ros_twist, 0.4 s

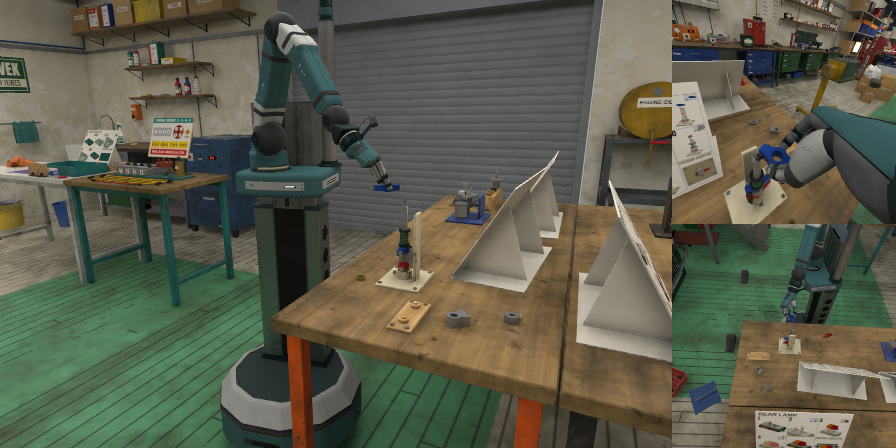R 311 448 265, -20 49 -85, 93 37 0, 12, tips 15 26 124, 16 63 125, 6 45 63. Base. Camera 1447 654 471, -92 -28 -26, -29 96 -2

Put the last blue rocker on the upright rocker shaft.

twist: {linear: {x: 0.018, y: 0.005, z: 0.000}, angular: {x: 0.00, y: 0.01, z: -0.02}}
gripper: {position: 0.000}
thumb: {thumb_x: 0.004, thumb_y: 0.001, thumb_z: -0.002}
index: {index_x: 0.000, index_y: 0.000, index_z: 0.000}
middle: {middle_x: 0.000, middle_y: 0.000, middle_z: 0.000}
cmd_vel: {linear: {x: 0.000, y: 0.000}, angular: {z: 0.000}}
